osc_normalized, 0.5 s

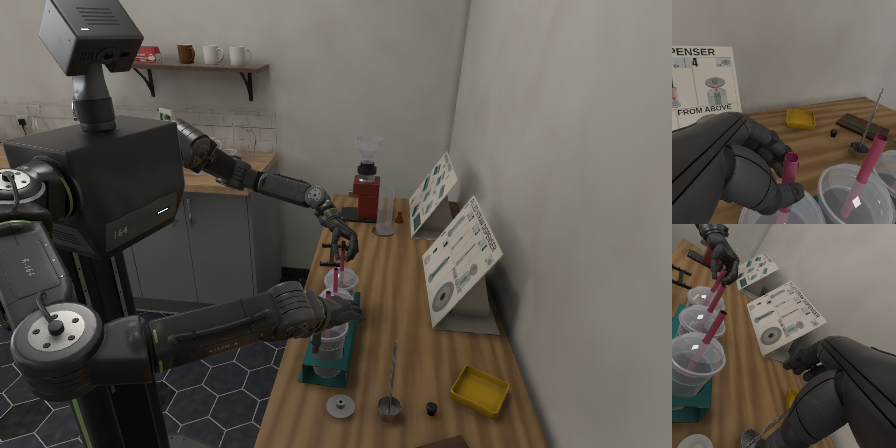R 555 6 264, 0 28 -96, 34 90 27, 81, tips 13 -12 103, 18 87 105, 3 91 105, -11 91 102, -23 88 86. L 441 361 213, 16 -69 -70, -98 -18 -5, 12, tips 13 -27 105, 20 -51 105, 5 -52 106, -9 -34 52, -18 -33 48. Base. Camera 786 -600 808, -32 84 -43, 93 37 2

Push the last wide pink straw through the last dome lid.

[0.000, 0.000, 0.000, 0.000, 0.000, 0.000, -1.00, 0.000, 0.000, 0.000, 0.000, 0.000, 0.000, 0.000, 0.000, 0.000, 0.000, 0.000, 0.000, 0.000, 0.000, 0.000, -0.005, 0.003, -0.003, 0.000, 0.000, 0.000, 0.26, -0.001, 0.046, 0.000, 0.000, -0.060, 0.000, 0.000, -0.046, 0.000, 0.001, 0.001, 0.011, 0.002, 0.000, 0.016, 0.000, 0.000, 0.000]
